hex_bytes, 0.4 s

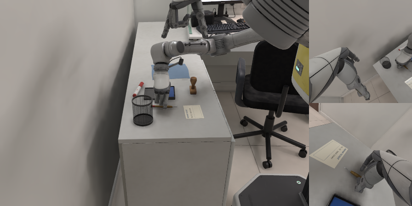R 31 633 1053, 0 100 0, -6 0 -100, 12, tips 16 30 122, 18 71 124, 7 47 81, -11 44 72. L 83 251 830, 0 100 0, 100 0 -6, 73, tips 9 10 133, 17 -111 135, 6 -47 80, -11 -44 71. Camera 645, -1 51 86, 100 2 0

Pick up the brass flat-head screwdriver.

800803878800800800E248008008008008008008008008008008008008008008008008008004C4800800800800800800800800800800800800
